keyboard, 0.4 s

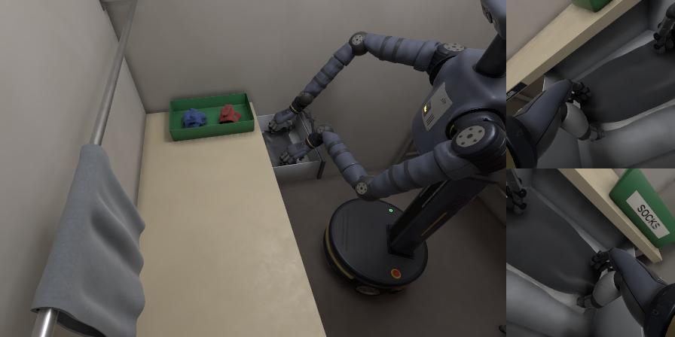R 147 932 1039, -4 100 1, -98 -4 -20, 73, tips 15 3 125, 21 91 126, 4 90 125, -12 91 122, -28 91 108. L 187 933 846, -6 99 9, 98 4 19, 74, tips 15 -2 124, 21 -91 126, 4 -92 125, -12 -91 122, -28 -93 108. Base. Camera 1636, 0 76 65, 100 0 0

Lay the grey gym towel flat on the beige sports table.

R> d1 r2 L> d1 r2 w1 l1 x1 thumb 0 -1 0 middle 0 1 0
